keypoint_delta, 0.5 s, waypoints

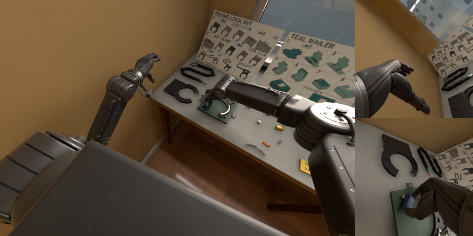R 162 543 436, 1 99 -13, -11 13 99, 16, tips 12 19 104, 13 59 105, 5 38 53, -9 36 47, -18 35 43. L -96 366 483, 28 71 64, -28 70 -65, 81, tips 13 10 103, 18 -89 104, 3 -90 105, -11 -90 102, -24 -88 86. Base. Camera 1363, 0 84 54, 100 0 0

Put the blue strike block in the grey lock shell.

R501502486496507545500497516t503515497i501485496m500500500r500500500l501499501 L500500500t500500500 B500500500
